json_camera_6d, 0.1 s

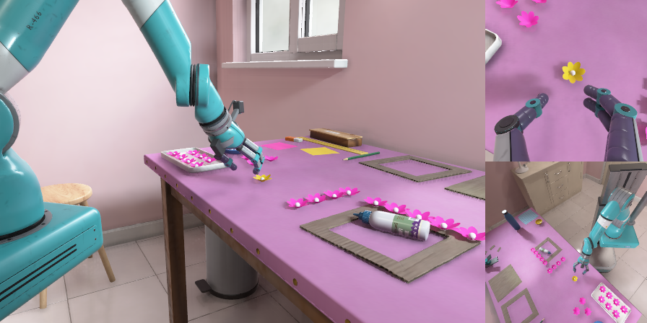R 4 10 787, 40 63 67, 86 0 -52, 44, tips 0 -30 122, 10 29 123, -10 29 123. Camera 252, 0 -97 -25
{"arm": {"position": [0.004, 0.010, 0.787], "rotation": [0.327, -0.777, 0.537, 0.856, 0.002, -0.518], "gripper": 0.044, "thumb": [0.000, -0.030, 0.122], "index": [0.010, 0.029, 0.123], "middle": [-0.010, 0.029, 0.123]}}

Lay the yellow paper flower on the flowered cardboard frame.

{"arm": {"position": [0.010, 0.009, 0.793], "rotation": [0.327, -0.778, 0.536, 0.855, 0.003, -0.518], "gripper": 0.042, "thumb": [0.000, -0.028, 0.122], "index": [0.010, 0.028, 0.123], "middle": [-0.010, 0.028, 0.123]}}
